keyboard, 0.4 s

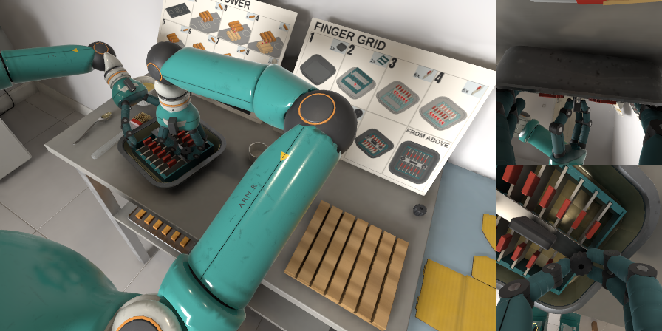R -131 531 465, 0 100 0, 100 0 -10, 15, tips 0 -17 145, 12 16 146, -12 15 146. L -220 545 554, 63 48 -61, 67 6 74, 126, tips 0 74 145, 12 -73 147, -12 -73 146. Camera 594, 3 78 63, 100 -4 0

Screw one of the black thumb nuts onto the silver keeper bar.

R> r4 w1 e7 z5 thumb 0 -19 7 index 0 16 6 middle 0 12 4 L> x11
